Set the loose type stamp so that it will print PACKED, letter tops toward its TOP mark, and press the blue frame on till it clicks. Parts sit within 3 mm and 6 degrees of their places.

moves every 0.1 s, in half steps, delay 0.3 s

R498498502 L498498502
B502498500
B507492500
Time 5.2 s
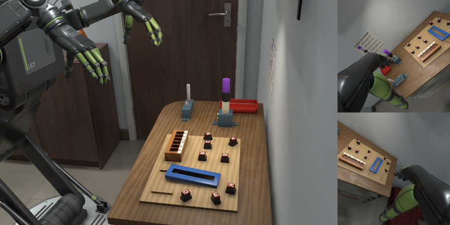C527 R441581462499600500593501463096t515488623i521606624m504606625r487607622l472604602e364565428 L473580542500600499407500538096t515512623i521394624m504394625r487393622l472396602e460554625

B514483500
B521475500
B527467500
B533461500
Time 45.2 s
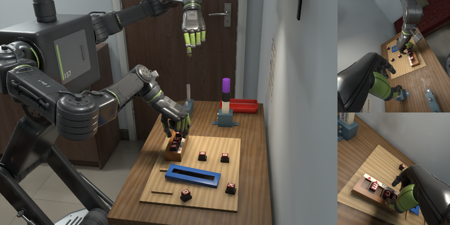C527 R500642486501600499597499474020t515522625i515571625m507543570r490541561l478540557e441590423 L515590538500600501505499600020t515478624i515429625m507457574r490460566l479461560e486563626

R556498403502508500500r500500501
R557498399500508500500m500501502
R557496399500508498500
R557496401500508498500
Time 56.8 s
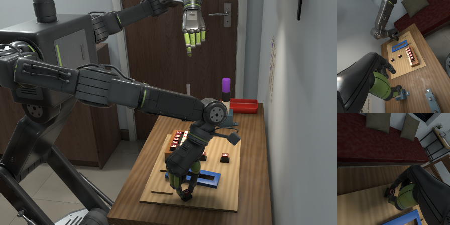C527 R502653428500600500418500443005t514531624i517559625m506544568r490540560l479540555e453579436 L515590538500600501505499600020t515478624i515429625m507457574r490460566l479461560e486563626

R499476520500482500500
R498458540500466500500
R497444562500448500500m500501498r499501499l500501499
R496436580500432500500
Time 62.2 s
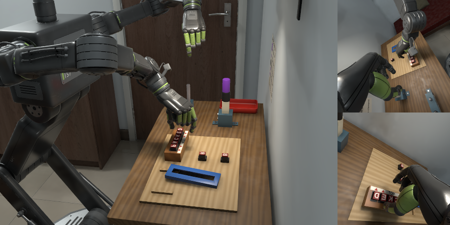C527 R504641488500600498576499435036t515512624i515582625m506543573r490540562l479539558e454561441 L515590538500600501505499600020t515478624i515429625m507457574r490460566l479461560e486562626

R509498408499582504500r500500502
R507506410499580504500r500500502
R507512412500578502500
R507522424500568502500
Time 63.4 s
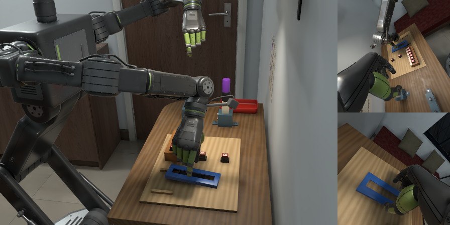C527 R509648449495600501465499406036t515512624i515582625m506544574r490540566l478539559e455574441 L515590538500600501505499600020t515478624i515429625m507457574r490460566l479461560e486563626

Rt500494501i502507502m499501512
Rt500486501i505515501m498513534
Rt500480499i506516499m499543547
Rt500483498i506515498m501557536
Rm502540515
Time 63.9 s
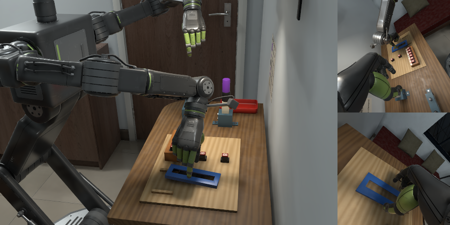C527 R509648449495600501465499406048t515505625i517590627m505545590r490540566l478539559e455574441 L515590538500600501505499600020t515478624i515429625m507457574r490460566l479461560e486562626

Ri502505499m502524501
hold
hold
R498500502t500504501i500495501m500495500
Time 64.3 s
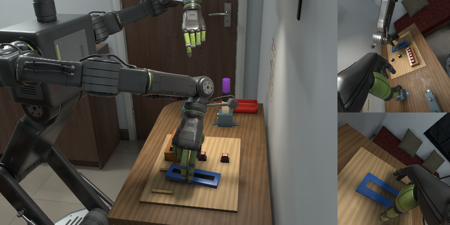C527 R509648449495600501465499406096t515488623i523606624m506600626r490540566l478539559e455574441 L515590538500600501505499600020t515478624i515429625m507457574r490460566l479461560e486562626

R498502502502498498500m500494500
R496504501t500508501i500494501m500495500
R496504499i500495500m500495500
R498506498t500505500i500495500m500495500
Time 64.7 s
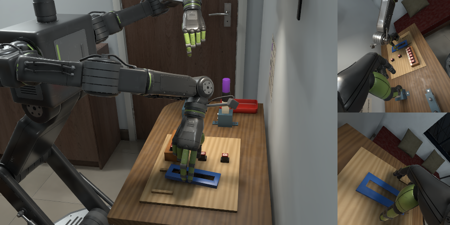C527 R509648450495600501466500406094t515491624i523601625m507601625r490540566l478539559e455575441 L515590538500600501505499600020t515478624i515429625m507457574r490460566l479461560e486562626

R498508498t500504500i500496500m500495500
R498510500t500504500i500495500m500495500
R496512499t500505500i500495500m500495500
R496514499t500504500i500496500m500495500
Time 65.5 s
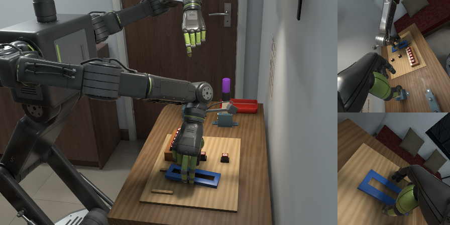C527 R509653450495600502466500406070t515504624i523590625m507589625r490540566l478539559e455577442 L515590538500600501505499600020t515478624i515429625m507457574r490460566l479461560e486562626

R498502500t500504500i501495500m500495500
Rt500504500i500495500m500495500
R496500499t500504500i500495500m500495500
Rt500499500i500495500m500501500
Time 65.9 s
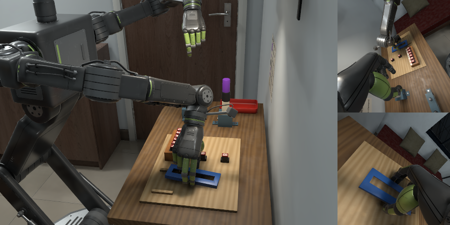C527 R509655450496600502466500406058t515509624i524582625m506582625r490540566l478539559e455579442 L515590538500600501505499600020t515478624i515429625m507457574r490460566l479461560e486562626

Rt500504500i500498500m500498500
Rt500513499i499496499m500495499r500500498l501500498
Rt501521498i499492499m500491498r500500497
Rt501521497i499491499m499491498r500500497l501500497
R498492502500496500500t501522497i499489499m499489498r500500497
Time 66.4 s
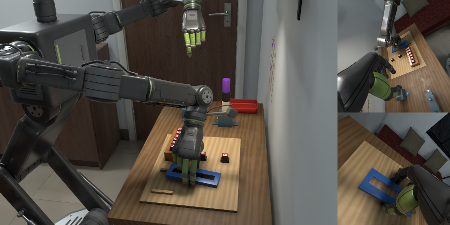C527 R509655450496600502466500406055t515510624i524580625m507580625r490540565l479539559e455579442 L515590538500600501505499600020t515478624i515429625m507457574r490460566l479461560e486562626

R495484507500490500500r500500497l500500498
R493464521498474498500r500500497l500500498
R489448537498456498500r500500497l500501498
R485440550500438498500
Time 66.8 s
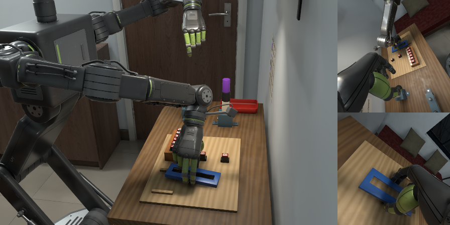C527 R509654451495600502469500405054t515511624i524580625m506580625r490540561l479539556e455577442 L515590538500600501505499600020t515478624i515429625m507457574r490460566l479461560e486562626

R483444562502424498500r500501497l500501498
R482458566500418498500
R482476568500418498500
R480488568502418498500r499501499l500501498
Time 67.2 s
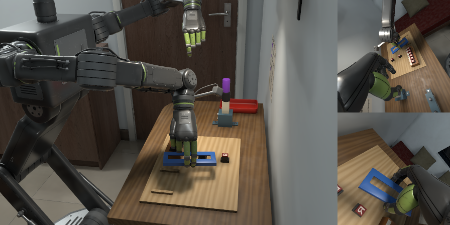C527 R506642463497600500520500402054t515511624i524580625m506580625r490541558l479540553e453566437 L515590538500600501505499600020t515478624i515429625m507457574r490460566l479461560e486562626

R482494568502418498500
R482500566502418498500
R483502564504420499500r500502499
R482510556504432499500e492496489
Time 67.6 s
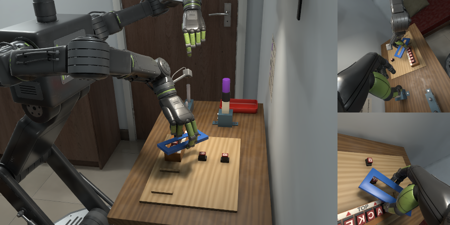C527 R503640476499600499568500427054t515511624i524580625m506580625r490542556l478541551e450560434 L515590538500600501505499600020t515478624i515429625m507457574r490460566l479461560e486562626

R486516542502446498500
R492516527502466500500
R494512513502484500500
R497506504500494500500
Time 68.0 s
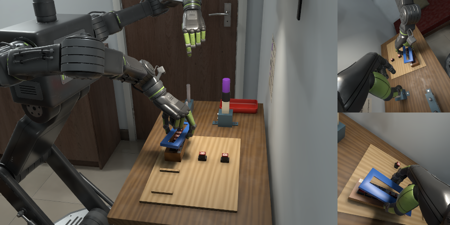C527 R500642488500600500595500470054t515511624i524580625m506580625r490543556l478542551e448559432 L515590538500600501505499600020t515478624i515429625m507457574r490460566l479461560e486562626

R498504500
R498502498
hold
hold
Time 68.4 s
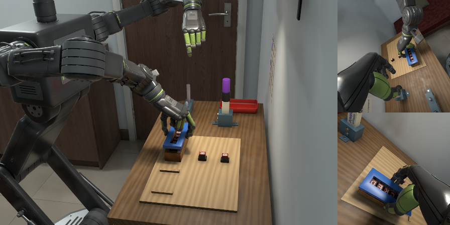C527 R500644490499600500597501478054t515511624i524580625m506580625r490543556l478542551e448561432 L515590538500600501505499600020t515478624i515429625m507457574r490460566l479461560e486562626

hold
R496498499
R496500499500500498500
R496502499
R496506497
R496508497
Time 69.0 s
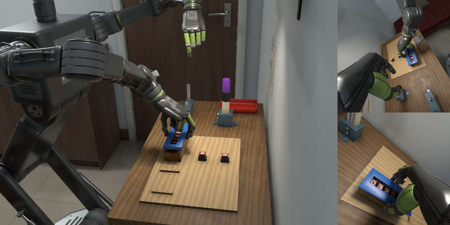C527 R499644490499600500597501477054t515511624i524580625m506580625r490543556l478542551e448561432 L515590538500600501505499600020t515478624i515429625m507457574r490460566l479461560e486562626

R498508500
R498508500
R498508500
R496506499
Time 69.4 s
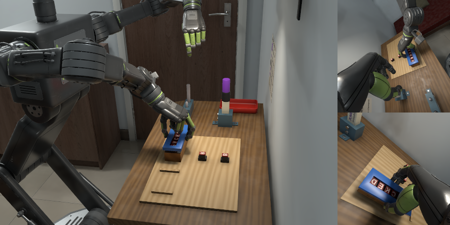C527 R499646490500600500597500477054t515511624i524580625m506580625r490543556l478542551e449562432 L515590538500600501505499600020t515478624i515429625m507457574r490460566l479461560e486562626

R496506499
R498508498
R498508498
R498504500
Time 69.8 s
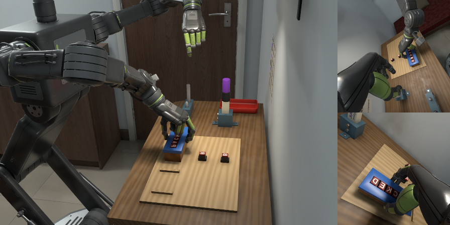C527 R499648490500600500597500477054t515511624i524580625m506580625r490543556l478542551e449564432 L515590538500600501505499600020t515478624i515429625m507457574r490460566l479461560e486562626

hold
hold
hold
R496500497t501534492i499482497m500483495r500500501l500500501
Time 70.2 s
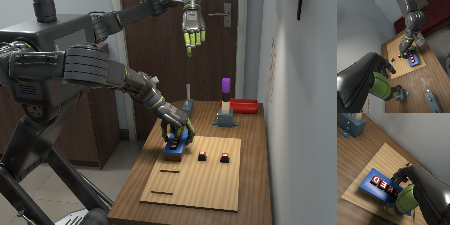C527 R499650490500600500597500477054t515511624i524580625m506580625r490543556l478542551e449565432 L515590538500600501505499600020t515478624i515429625m507457574r490460566l479461560e486562626

Rt504550483i498474494m500474491
R498504500t504551482i498473494
R498506500t504552481i497472493m499473491r500500499
R498510500
R498518500500500500500l500500499
R496522497
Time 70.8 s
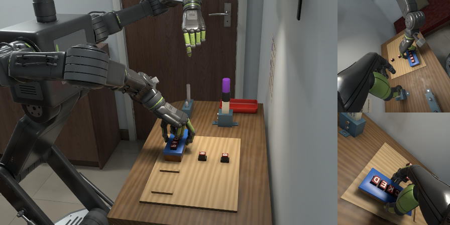C527 R499650490500600500597500477052t514512624i524579625m507579625r490543557l478542551e449565432 L515590538500600501505499600020t515478624i515429625m507457574r490460566l479461560e486562626

R496528497t506552480
R496530497
R496532497
hold
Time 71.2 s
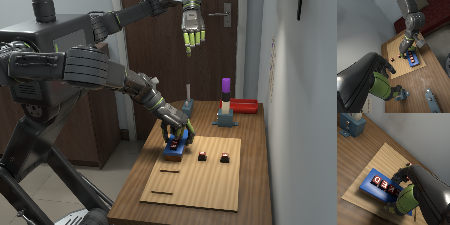C527 R499651490501600501597499477052t513512624i523579625m506579625r490543556l478542551e450566432 L514590538500600501505499600020t515478624i515429625m507457574r490460566l479461560e486562626

hold
R494522497
R494512497
R494504497
R494498497
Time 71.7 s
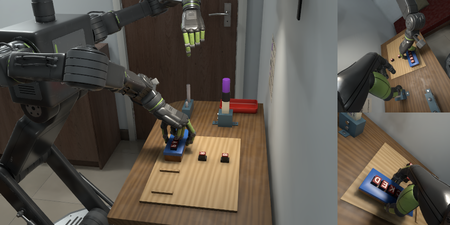C527 R500651490501600500597499477052t513511624i523578625m506578624r490543556l478542551e450566432 L514590538501600501505499600020t515478624i515429625m507457574r490460566l479461560e486563626

R494498497
hold
hold
hold
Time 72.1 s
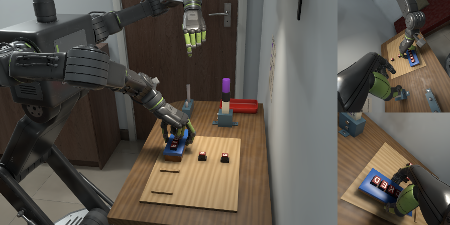C527 R500650490500600500597500477052t514511624i523578625m506578624r490543556l478542551e449566432 L515590538500600501505499600020t515478624i515429625m507457574r490460566l479461560e486563626

hold
R498498500t504542489i499480496m499480494
Rt501515499i500493500m500493499
R500496500t500499500i500501500m500501500
Rt500497500i499503500m500503500
R498494500t500496499i499505500m500505500
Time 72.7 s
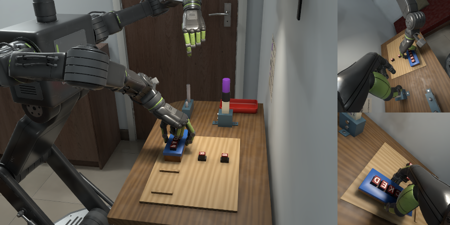C527 R499650490500600500597500477054t514510624i524579625m506579625r490543556l478542551e449565432 L515590538500600501505499600020t515478624i515429625m507457574r490460566l479461560e486562626

R498492500t501486499i500517500m500517500r500498504l501499504
R498488498t501488499i501514500m500514500r500499504l500499503
R496482497t501494500i501508500m500508500r500498507l501498505
R493460495t501501501l500499503
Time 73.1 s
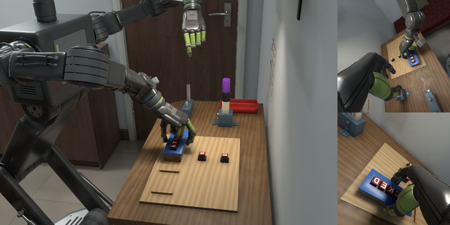C527 R499650490500600500597500477068t514503624i523587625m506586625r490542557l478541551e449565432 L515590538500600501505499600020t515478624i515429625m507457574r490460566l479461560e486562626

R486440488r500500504
R468424471t500502501r500500502l500500502
R452418457r500500502
R447422450t500501500l501500502
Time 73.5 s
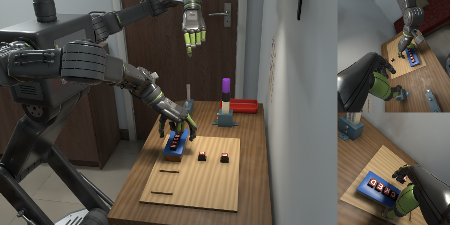C527 R498642489500600500597500477082t515498624i524595625m506595625r490541563l478540556e447560430 L515590538500600501505499600020t515478624i515429625m507457574r490460566l479461560e486562626

R448432452r500500501e432452454
R462454466500500500500l501500501e450466470
R479476481l500500501
R493490493
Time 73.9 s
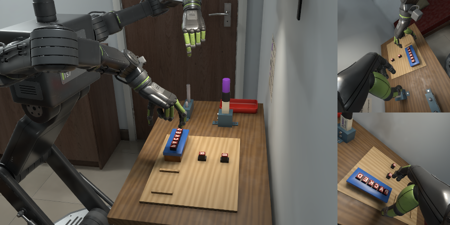C527 R488626479501600500597500477080t515499624i524595625m506594625r490541565l479539558e433548419 L515590538500600501505499600020t515478624i515429625m507457574r490460566l479461560e486563626

hold
hold
hold
hold
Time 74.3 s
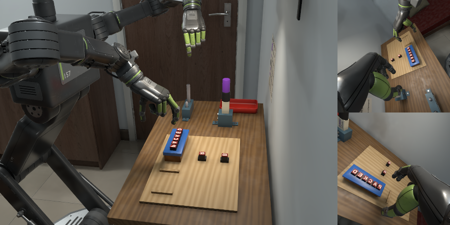C527 R486623477500600500597500477080t515499624i524595625m506594625r490541566l478539559e429546417 L515590538500600501505499600020t515478624i515429625m507457574r490460566l479461560e486563626

hold
hold
hold
hold
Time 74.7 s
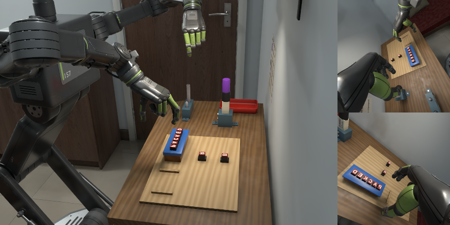C527 R486623477500600500597500477080t515499624i524595625m506594625r490541566l478539559e429546417 L515590538500600501505499600020t515478624i515429625m507457574r490460566l479461560e486563626

hold
hold
hold
hold
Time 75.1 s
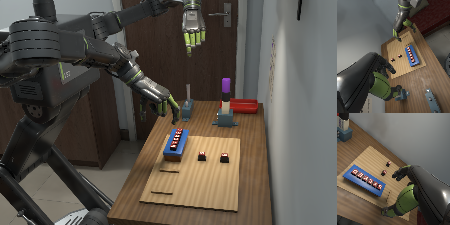C527 R486623477500600500597500477080t515499624i524595625m506594625r490541566l478539559e429546417 L515590538500600501505499600020t515478624i515429625m507457574r490460566l479461560e486563626

done
